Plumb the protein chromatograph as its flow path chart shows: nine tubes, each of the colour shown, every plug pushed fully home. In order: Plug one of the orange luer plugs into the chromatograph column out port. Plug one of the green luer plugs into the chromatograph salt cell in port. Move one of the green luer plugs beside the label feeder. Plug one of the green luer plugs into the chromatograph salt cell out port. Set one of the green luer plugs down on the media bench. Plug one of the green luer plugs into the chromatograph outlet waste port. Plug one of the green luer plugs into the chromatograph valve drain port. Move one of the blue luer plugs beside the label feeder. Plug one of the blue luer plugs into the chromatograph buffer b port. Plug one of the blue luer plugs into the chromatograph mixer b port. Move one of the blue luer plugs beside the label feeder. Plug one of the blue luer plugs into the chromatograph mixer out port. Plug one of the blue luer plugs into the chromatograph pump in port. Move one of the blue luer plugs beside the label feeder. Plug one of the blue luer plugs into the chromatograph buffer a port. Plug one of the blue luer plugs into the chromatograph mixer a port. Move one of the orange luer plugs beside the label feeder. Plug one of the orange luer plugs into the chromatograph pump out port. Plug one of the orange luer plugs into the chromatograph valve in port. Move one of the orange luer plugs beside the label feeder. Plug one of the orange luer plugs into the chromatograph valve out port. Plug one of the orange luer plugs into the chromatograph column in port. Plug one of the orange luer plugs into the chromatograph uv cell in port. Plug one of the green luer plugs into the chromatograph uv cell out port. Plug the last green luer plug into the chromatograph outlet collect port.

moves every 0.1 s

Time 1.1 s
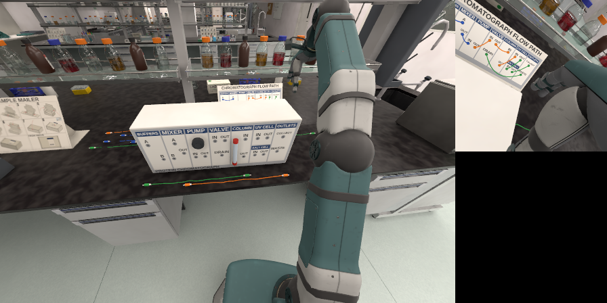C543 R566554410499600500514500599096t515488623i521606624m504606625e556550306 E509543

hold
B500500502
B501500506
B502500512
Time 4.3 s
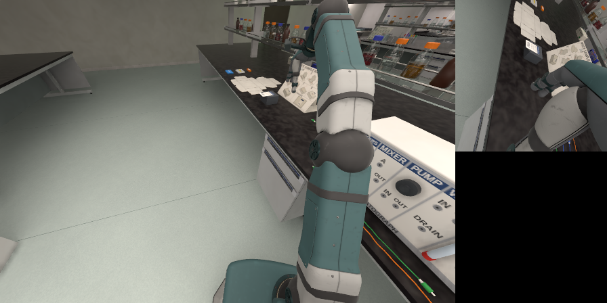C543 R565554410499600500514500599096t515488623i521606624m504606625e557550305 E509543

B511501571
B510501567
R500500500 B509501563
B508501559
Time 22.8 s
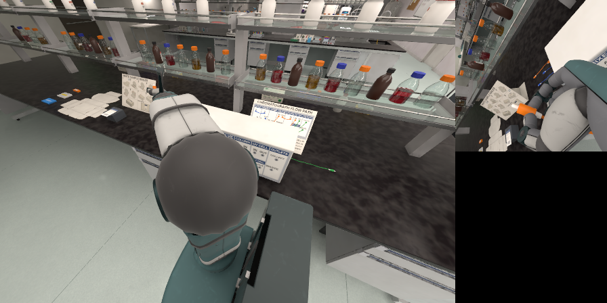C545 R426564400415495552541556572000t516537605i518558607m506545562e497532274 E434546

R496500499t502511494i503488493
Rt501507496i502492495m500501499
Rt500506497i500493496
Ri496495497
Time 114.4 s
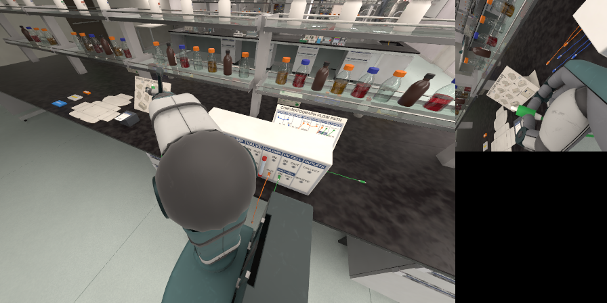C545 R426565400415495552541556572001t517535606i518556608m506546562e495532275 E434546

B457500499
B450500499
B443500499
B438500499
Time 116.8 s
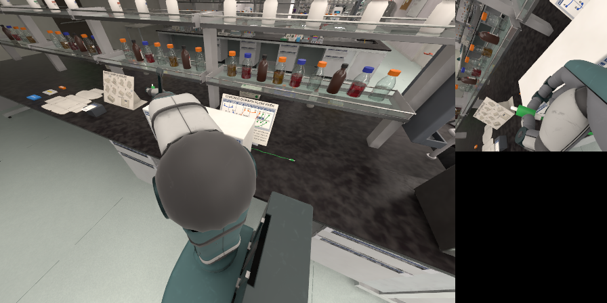C545 R426565400415495552541556572001t517535606i518556608m506546562e497532275 E434546

hold
hold
hold
hold
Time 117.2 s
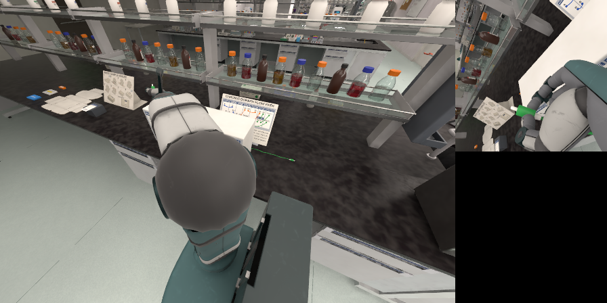C545 R426565400415495552541556572001t517535606i518556608m506546562e497532275 E434546

hold
hold
hold
hold
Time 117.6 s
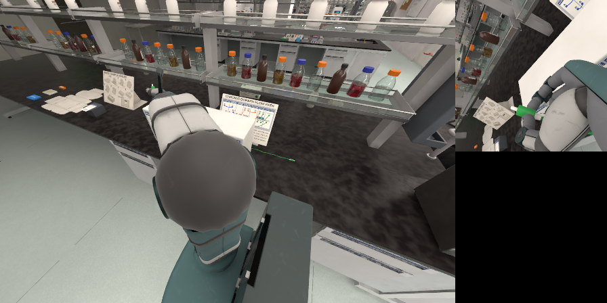C545 R426565400415495552541556572001t517535606i518556608m506546562e496532275 E434546

hold
hold
hold
hold
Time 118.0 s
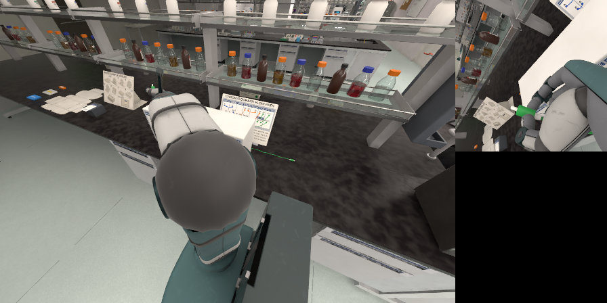C545 R426565400415495552541556572001t517535606i518556608m506546562e496532275 E434546

hold
hold
hold
hold
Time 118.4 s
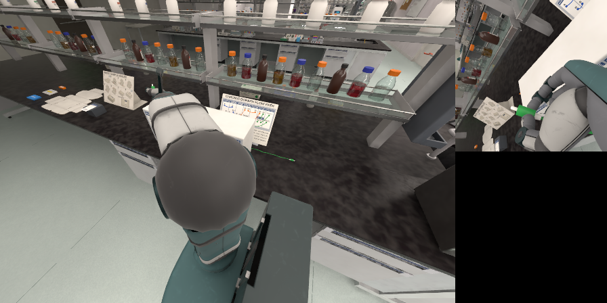C545 R426565400415495552541556572001t517535606i518556608m506546562e496532275 E434546

hold
hold
hold
hold
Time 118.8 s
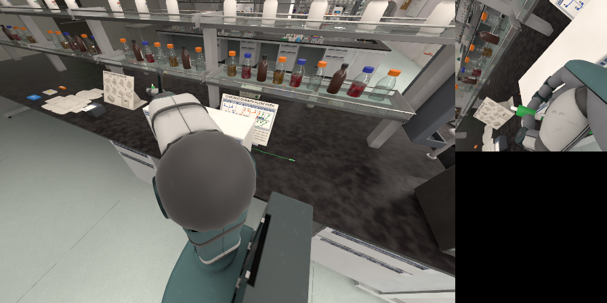C545 R426565400415495552541556572001t517535606i518556608m506546562e496532275 E434546

hold
hold
hold
hold
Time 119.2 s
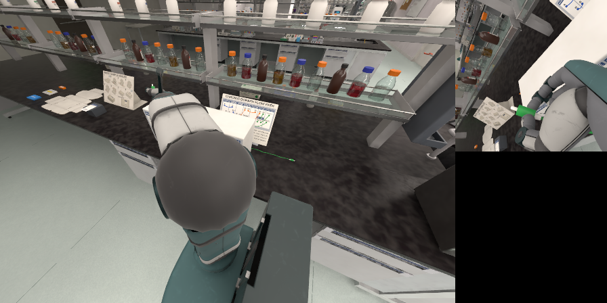C545 R426565400415495552541556572001t517535606i518556608m506546562e496532275 E434546

hold
hold
hold
hold
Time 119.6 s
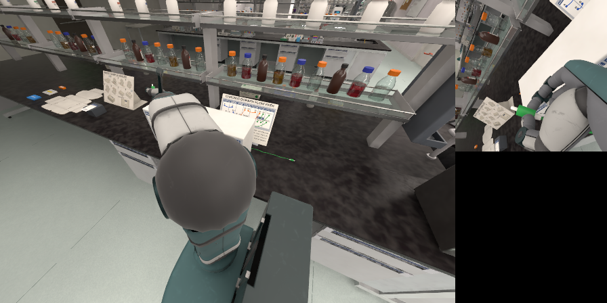C545 R426565400415495552541556572001t517535606i518556608m506546562e496532275 E434546

hold
hold
hold
hold
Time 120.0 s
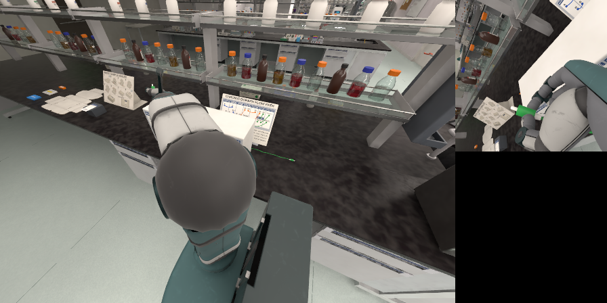C545 R426565400415495552541556572001t517535606i518556608m506546562e496532275 E434546

hold
hold
hold
hold
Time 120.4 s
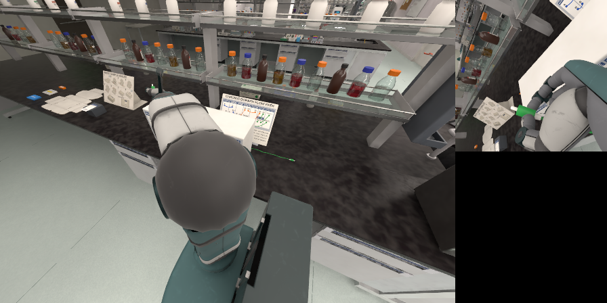C545 R426565400415495552541556572001t517535606i518556608m506546562e496532275 E434546

hold
hold
R505502499496501500500
R510504498491503499500
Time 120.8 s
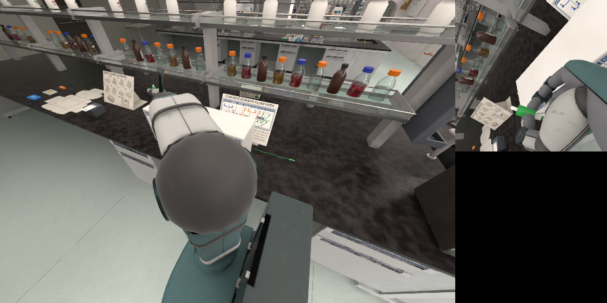C545 R427565400416497553542559569001t517535606i518556608m506546562e497532274 E434546

R514505498487504499500
R516507499485505499500
R518508499483506498500t500509496i502491495m501500501
R520507498482507498500t500511494i502489493
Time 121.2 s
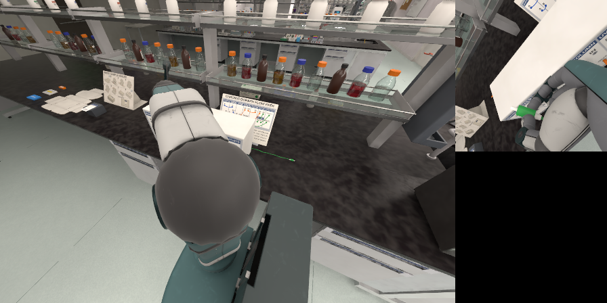C545 R434569400420512559548572550001t517535606i519556608m506546562e497532272 E434546

R521507495483507498500t501513493i503488492
R521508493483507498500t502514492i503486491
R522508493483508498500t502516491i503485490
R522507493483509499500t503518490i504483489
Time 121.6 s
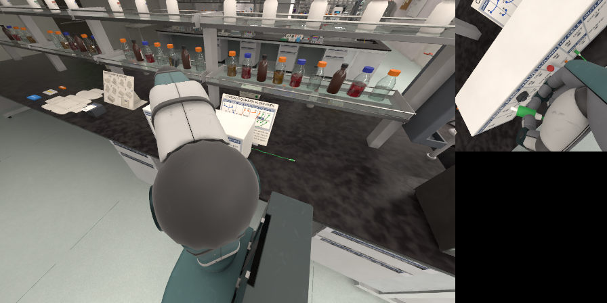C545 R444573397427529563554580526001t516535606i519556608m507546563e497532271 E434546

R522508492483509499500
R523508490484509498500
R523508489484509498500i504483488
R523510489484509498500
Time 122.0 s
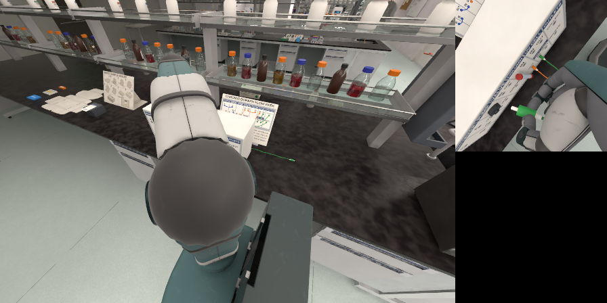C545 R453577392437545563557582499001t516535606i519556608m507546563e496532272 E434546

R525517488484510498500
R526527488486510498500
R523538488490508499500
R520547490495506499500
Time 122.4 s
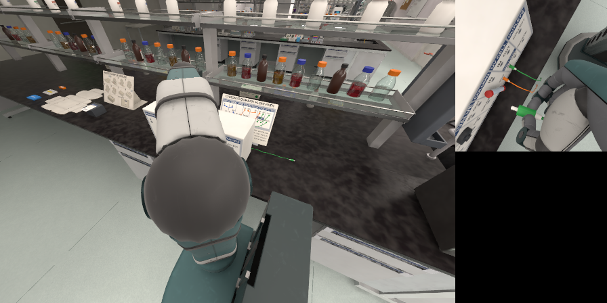C545 R462588387445556562557579479001t516535606i519556608m507546563e495532272 E434546

R518551492499505500500t503516491i504485490
R516552494500504500500t503517490i504484489
R515552496501503500500i504483488
R514552499502503500500
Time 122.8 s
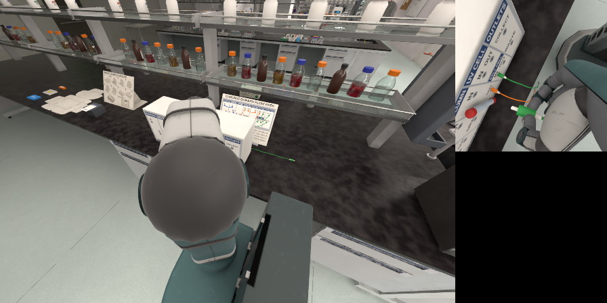C545 R469613385449556565555579475001t516535606i519556608m507546563e494532273 E434546

R513553501503503500500
R513554503505503501500
R511554506506503501500
R510553509506503501500
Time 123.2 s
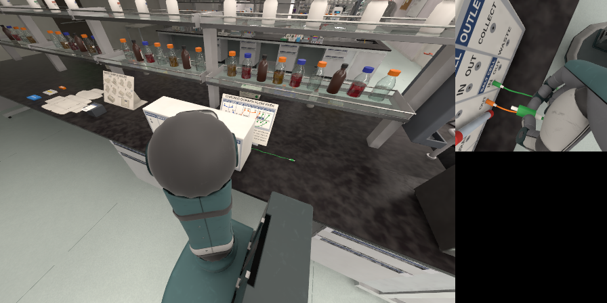C545 R474635387451551571554582479001t516535606i519556608m507546563e492531283 E434546

R509553513506503501500
R509553514506503501500
R510553513505503500500
R512552511504503500500
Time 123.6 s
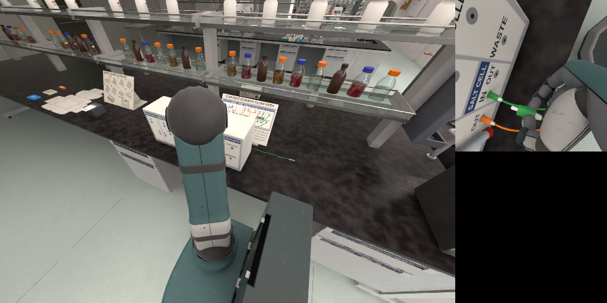C545 R477658392454545577552584483001t516535606i519556608m507546563e489534307 E434546

R515547509499504500500
R517541508495505499500
R515530509493504499500
R511519509493503499500
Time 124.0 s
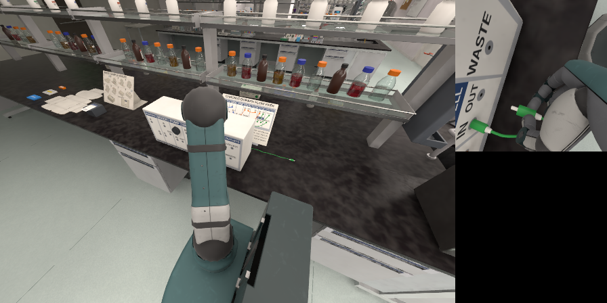C545 R483673396458550576551582474001t516535606i519556608m507546563e489543326 E434546

R507509506t503516491i503485490
Rt502512494i502488493m500500499
Rt502508496i502492495
Ri500492495
